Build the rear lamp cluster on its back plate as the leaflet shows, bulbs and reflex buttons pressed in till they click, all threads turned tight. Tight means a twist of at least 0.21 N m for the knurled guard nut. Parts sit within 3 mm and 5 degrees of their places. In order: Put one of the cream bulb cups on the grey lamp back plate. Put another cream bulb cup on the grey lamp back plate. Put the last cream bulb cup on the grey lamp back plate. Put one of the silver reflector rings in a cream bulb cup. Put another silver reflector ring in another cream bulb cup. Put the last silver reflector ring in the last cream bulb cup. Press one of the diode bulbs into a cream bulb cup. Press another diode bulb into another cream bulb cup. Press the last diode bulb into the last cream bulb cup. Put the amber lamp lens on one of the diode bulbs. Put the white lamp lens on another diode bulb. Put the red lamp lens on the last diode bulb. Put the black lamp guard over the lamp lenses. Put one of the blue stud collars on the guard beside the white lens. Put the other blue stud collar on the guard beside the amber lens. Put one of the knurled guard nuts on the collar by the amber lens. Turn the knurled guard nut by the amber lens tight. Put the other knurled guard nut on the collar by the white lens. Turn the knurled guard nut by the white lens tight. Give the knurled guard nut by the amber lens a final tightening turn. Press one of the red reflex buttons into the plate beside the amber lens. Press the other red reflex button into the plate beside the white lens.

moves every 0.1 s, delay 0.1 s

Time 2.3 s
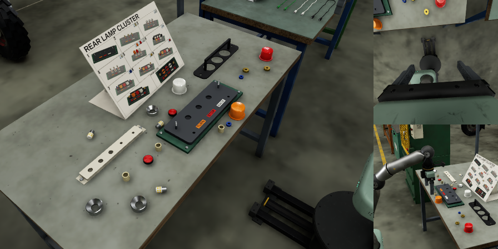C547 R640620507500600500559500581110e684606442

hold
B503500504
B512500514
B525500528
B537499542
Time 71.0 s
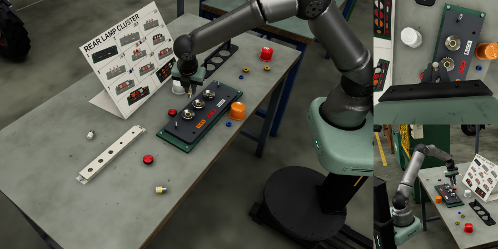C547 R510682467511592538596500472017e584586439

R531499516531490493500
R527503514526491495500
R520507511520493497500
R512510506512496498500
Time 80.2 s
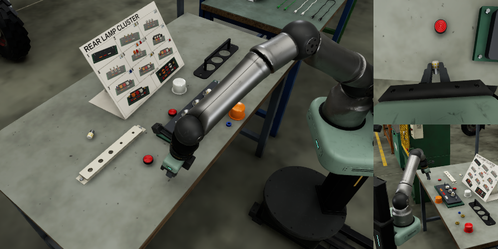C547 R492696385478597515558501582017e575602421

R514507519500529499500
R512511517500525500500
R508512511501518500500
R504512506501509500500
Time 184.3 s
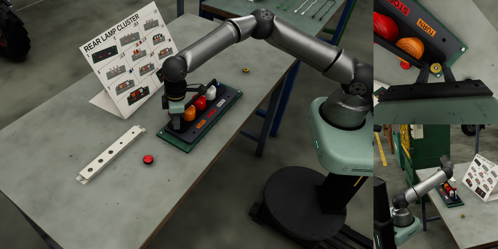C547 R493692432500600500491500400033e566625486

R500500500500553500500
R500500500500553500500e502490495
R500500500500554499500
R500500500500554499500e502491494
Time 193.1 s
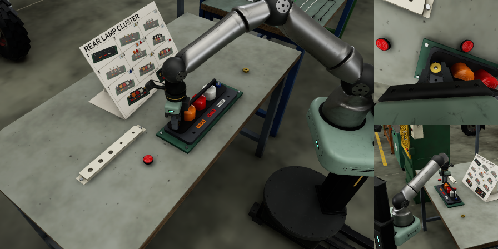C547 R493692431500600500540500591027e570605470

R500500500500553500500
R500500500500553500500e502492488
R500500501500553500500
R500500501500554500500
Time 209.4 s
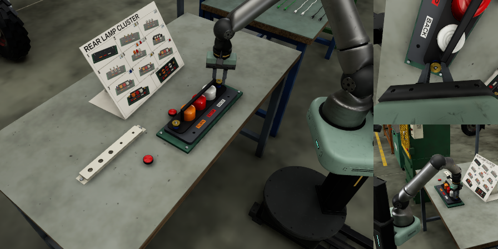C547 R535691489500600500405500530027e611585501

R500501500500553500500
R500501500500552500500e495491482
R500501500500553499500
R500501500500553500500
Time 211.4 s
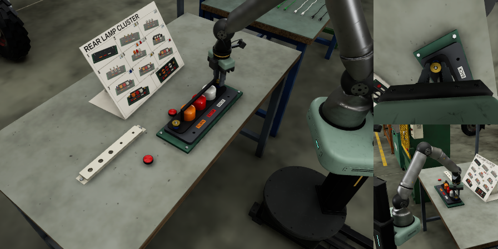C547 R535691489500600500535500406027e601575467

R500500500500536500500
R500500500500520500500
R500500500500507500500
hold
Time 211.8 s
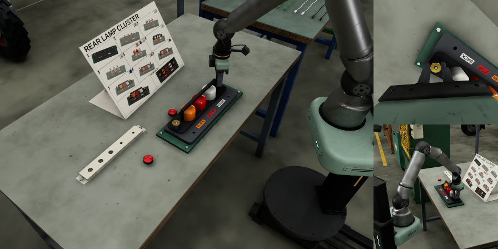C547 R535691489500600500502500400027e600575464

hold
R500497500500485500510
R500494500500469500507
R501492500500458500500
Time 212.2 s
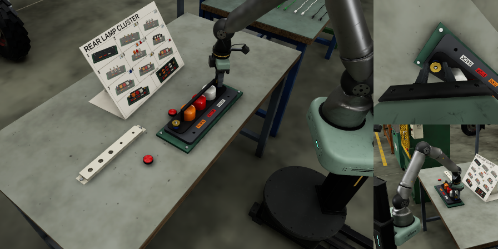C547 R535690489500600500524500403034e601574465

R500493500500451500500e508498512
R500493500500447500500e508498514
R500494501500447500500e508499512
R500496500500447500500
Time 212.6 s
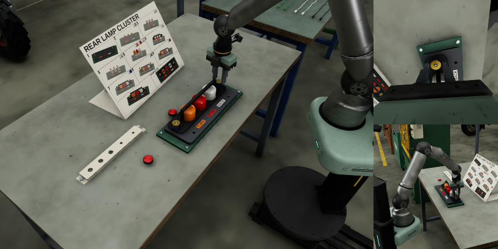C547 R535687489500600500585500448034e605574470

R500499500500447500500
R500500500500447500500
R500501500500447500500
R500500500500447500500
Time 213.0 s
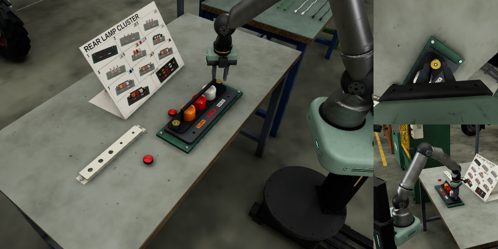C547 R535687489500600500596500526034e607574475

R500500500500447499500e504503516
R500500500500447499500
R500500500499447500500
R500500499500447500500
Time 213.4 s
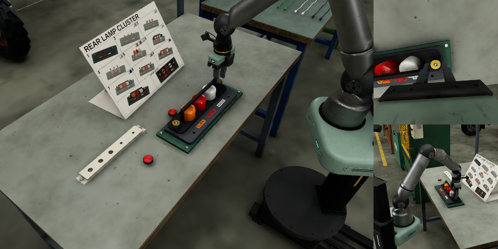C547 R535687489500600500538500592034e608575481

R500500500500448500500
R500500500500448500500e504506518
R500500501500447500500
R500500500500447500500
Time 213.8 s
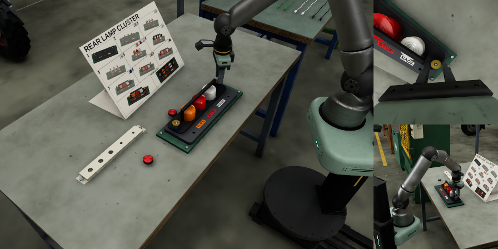C547 R535687489500600500469500595034e610578488

R499501499500447500500
R500503500500447500500
R500506501500448500500e502512523
R500507500500447500500e502515524
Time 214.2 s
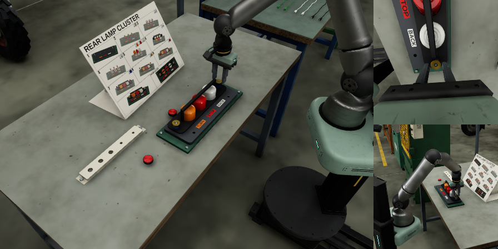C547 R535688489500600500410500543034e612582497

R500507500500448500500e502515522
R500507500500455500500e501513519
R500507500500465500500e500511515
R500504500500480500500
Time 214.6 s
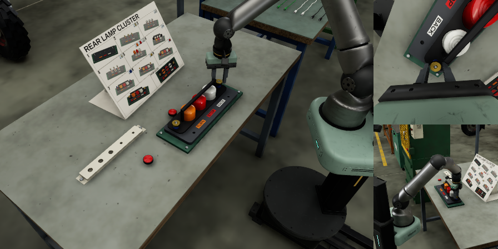C547 R535691489500600500403500477034e612587505

hold
R500500500
hold
hold
hold
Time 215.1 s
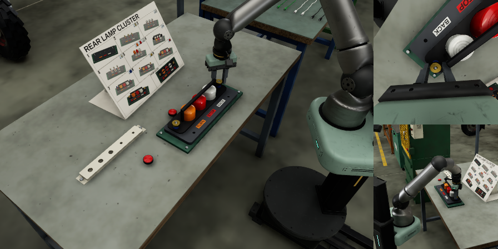C547 R535691489500600500404500471034e612588506

R500500500500514500483
R500500500500530500500
R500500500500542500500
R500500500500550500500
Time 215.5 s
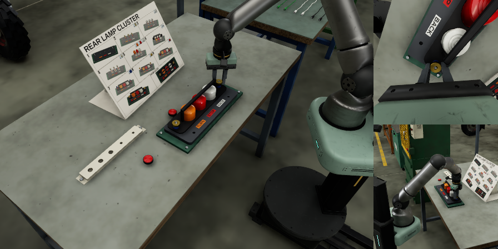C547 R535692489500600500401500511027e611585501

R500500500500553500500e496490482
R500500500500553500500
R500500500500553500500
R500500500500553500500
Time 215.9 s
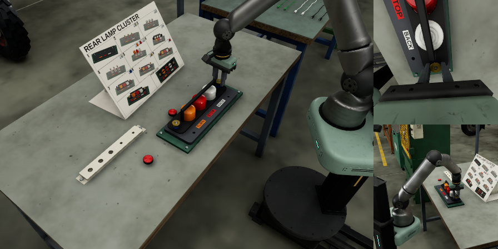C547 R535692489500600500439500579027e609580493

R500500500500553500500
R500500500500553500500e495494485
R500500500500553500500
R500500500500553500500
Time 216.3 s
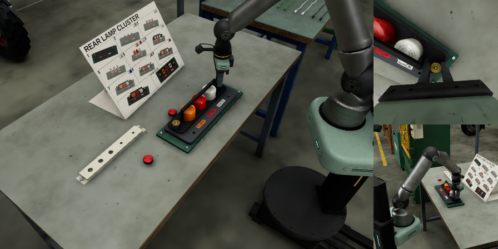C547 R535692489500600500516500599027e607577485

R500500500500553499500
R500500500500553500500
R500500500500553500500e497498487
R500500500500553500500
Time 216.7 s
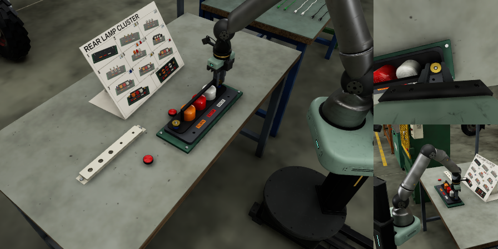C547 R535692489500600500582500557027e605576478

R500500500500553500500
R500500500500553500500
R501500500500553500500
R501500500500553500500e497498489
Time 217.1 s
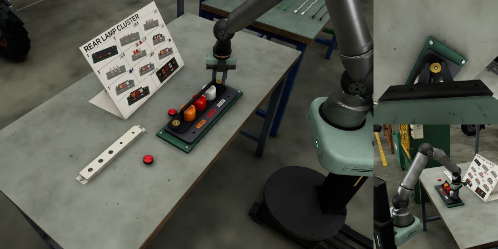C547 R535692489500600500598500479027e603575472

R501500500500553500500
R501500500500553500500
R501500500500552500500
R501500500500551500500
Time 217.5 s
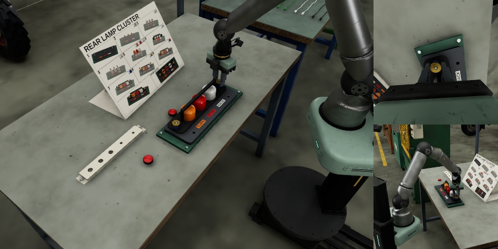C547 R535692489500600500553500415027e601575467

R501500500500545499500
R501500500500536499500e498500494
R501500500500520500500
R501500500500507500500
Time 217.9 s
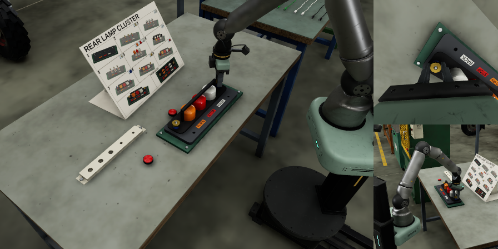C547 R535692489500600500503500400027e600575463

hold
hold
R501497500500484499510
R501494500500468499506
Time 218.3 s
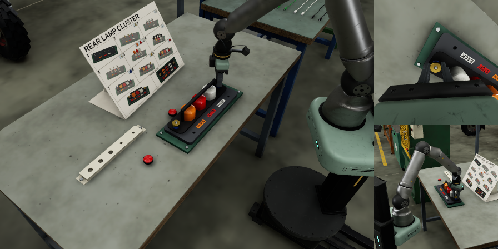C547 R535692489500600500510500401027e600575464

R501491500500457500500
R500492499500450500500
R500493500500447500500
R500493500500447500500
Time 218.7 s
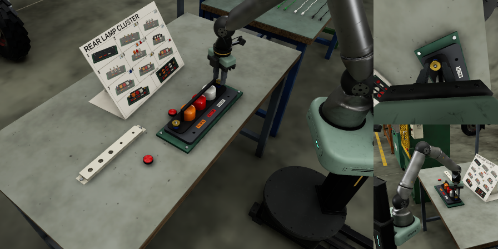C547 R535688489500600500573500432033e603574467

R500496500500447500500e507500513
R499499500500447500500e505501515
R500500501500447500500
R500500500500447500500
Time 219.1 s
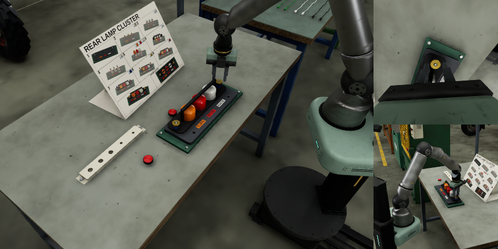C547 R535687489500600500600500506033e606574473

R500500499500447500500
R500500500500447500500
R500500500500447500500
R500500500500447499500e504504516
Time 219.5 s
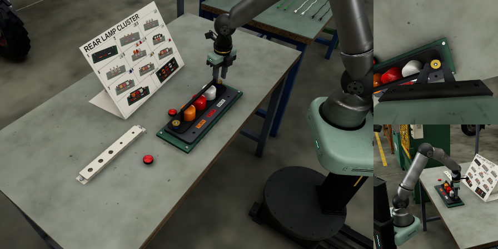C547 R535687489500600500564500577033e607574477

R500500500500447499500
R500500500500447500500
R500500500500447500500
R500500500500448500500
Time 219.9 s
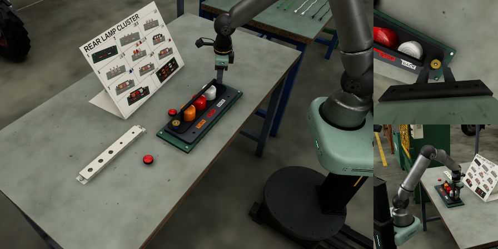C547 R535687489500600500488500599033e609576484

R500500500499447500500e504506519
R500501500500447500500
R500504501500447500500
R500506499500447500500e502512521
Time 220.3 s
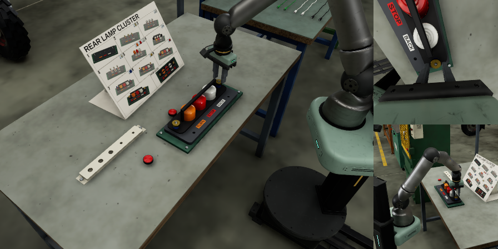C547 R535688489500600500420500560033e611579492

R500507500500447500500e502513523
R500507500500449500500e501513521
R500507500500455500500e501512518
R500507500500464500500e500511515
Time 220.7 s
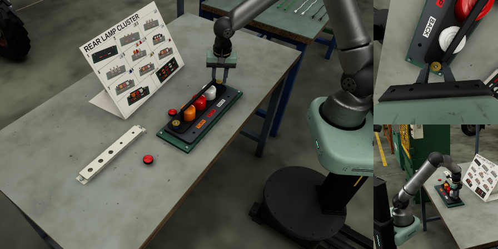C547 R535691489500600500402500482033e611585501

R500504500500480500500
R500502500
hold
hold
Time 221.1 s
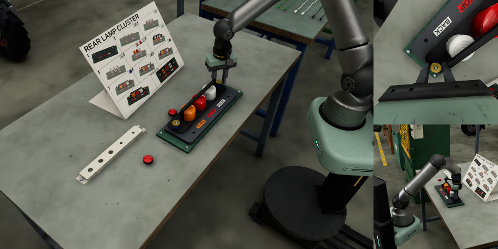C547 R535692489500600500404500471033e611586503

R500500500500515500484
R500500500500530500500
R501500500500542500500
R501500500500550500500
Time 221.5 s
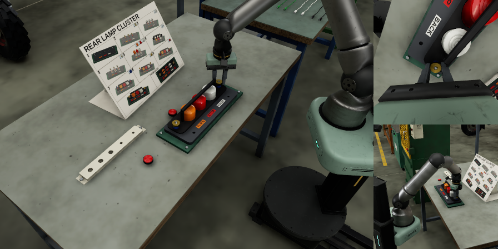C547 R535692489500600500401500510027e610583499

R501500500500553500500e496491482
R501500500500553500500
R501500500500553499500
R501500500500553499500
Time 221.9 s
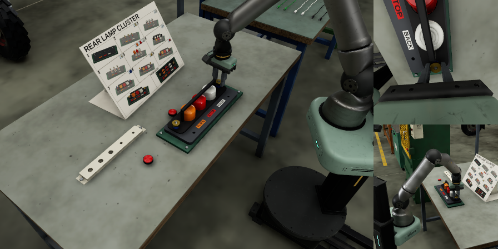C547 R535692489500600500439500579027e608580491

R501500500500553500500
R501500500500553500500e496495485
R501500500500553499500
R501500500500553499500
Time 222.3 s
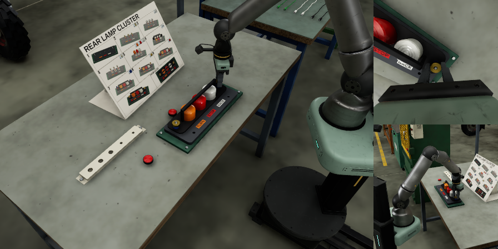C547 R535692489500600500515500599027e606577483

R501500500500553500500
R501500500500553500500
R501500500500553499500
R501500500500553500500e496499489
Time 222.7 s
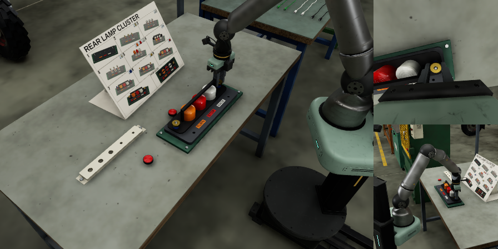C547 R535692489500600500582500557027e604576476

R501500500500553500500
R501500500499553500500
R501500500500553500500
R501500500500553500500
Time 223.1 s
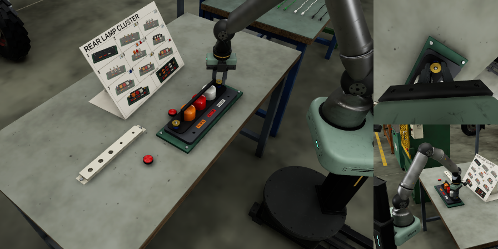C547 R535692489500600500598500480027e602575471

R501500500500553500500
R501500500500553500500
R501500500500553500500e496500490
R501500500500551500500
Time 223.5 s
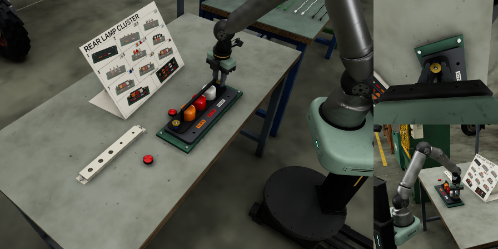C547 R535692489500600500553500415027e600575465

R501500500500545499500
R501500500500536499500
R501500500500521500500
hold
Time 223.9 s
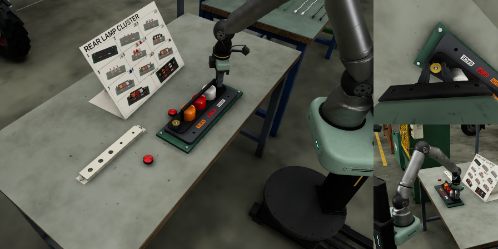C547 R535692489500600500502500400027e599575461

hold
R501497500500485499510
R501493500500469499506
R501490500500457500500
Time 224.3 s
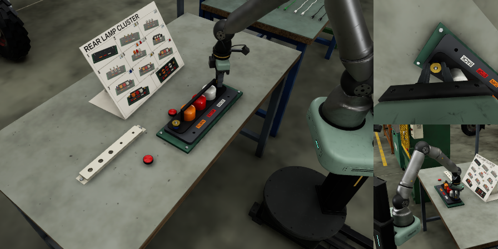C547 R535691489500600500523500403037e600575462

R500492499500449500500
R499493500500447500500e509498513
R499493500500447500500e508498514
R500496501500447500500
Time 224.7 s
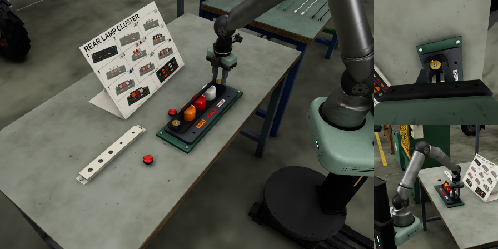C547 R535687489500600500585500448033e604573467

R500499500500447500500
R500500500500447500500
R500500500500447499500
R500500500500447499500
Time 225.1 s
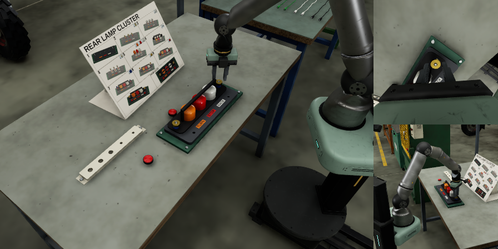C547 R535687489500600500596500526033e605574472

R500500500500447500500
R500500500500447500500e505503515
R500500500500447500500
R500500500499448500500
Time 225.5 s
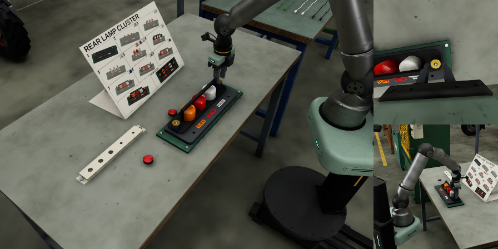C547 R535687489500600500547500588033e607575478

R500500499500447500500
R500500500500447500500
R500500500500447500500
R500500501500447500500e504506518
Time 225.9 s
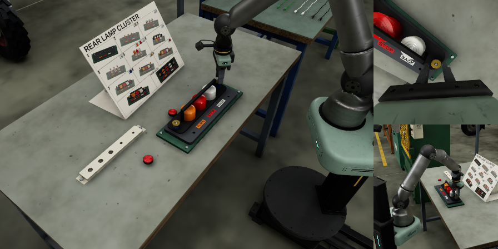C547 R535687489500600500469500595033e609576483

R500501500500447500500
R500503500500448500500
R500506500500448500500
R500508500500447500500
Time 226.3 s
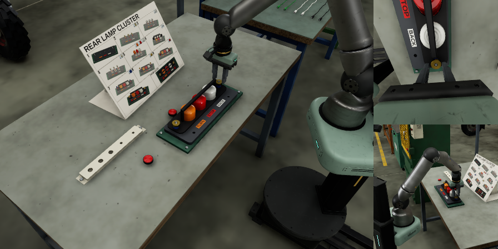C547 R535688489500600500410500543033e610579491

R500508500500448500500e501513523
R500508500500455500500
R500507501500465500500
R500504499500480500500
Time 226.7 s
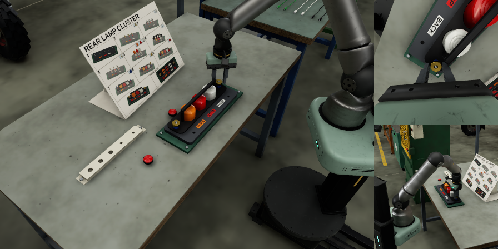C547 R535692489500600500403500477033e611584500

hold
R500500500500499500500
hold
hold
R500500500500515500484
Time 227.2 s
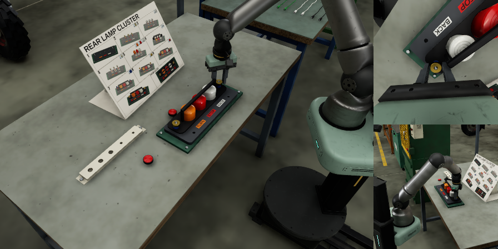C547 R535692489500600500404500471033e610585501

R500500500500531500500
R501500500500542500500
R501500500500549500500
R501500500501553500500e496492483
